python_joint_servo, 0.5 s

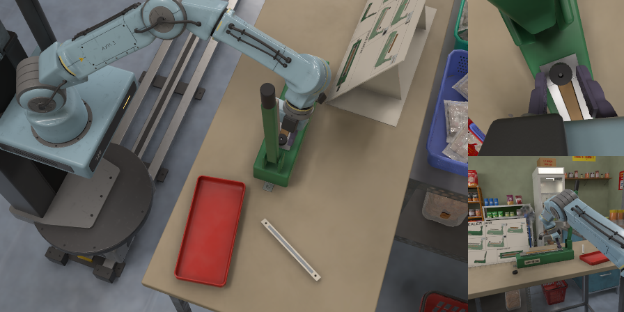R joints -30 53 -38 64 -15 88 74, 679 71 96, -6 -34 -94, -99 17 0, 37. Torso joints 456. Base. Camera 823 -599 1329, -18 42 -89, 94 34 -3
arm.servo_j([-0.516, 0.933, -0.662, 1.116, -0.271, 1.544, 1.290])
arm.gripper.move(0.037)
torso.move(0.456)
base.move(0.000, 0.000, 0.000)

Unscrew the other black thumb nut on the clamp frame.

arm.servo_j([-0.412, 1.070, -0.842, 0.909, -0.162, 2.124, 1.943])
arm.gripper.move(0.030)
